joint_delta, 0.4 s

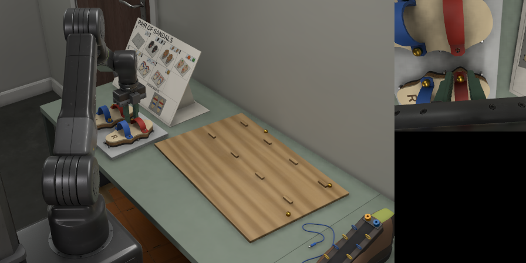R joints -53 62 61 0 57 -38, 496 466 56, 0 0 -100, 100 2 0, 25. Torso joints 495. Base. Camera -298 -968 1071, 50 66 -55, 79 -61 -1

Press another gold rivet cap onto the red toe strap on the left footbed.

R504482501501515498500 B500500500
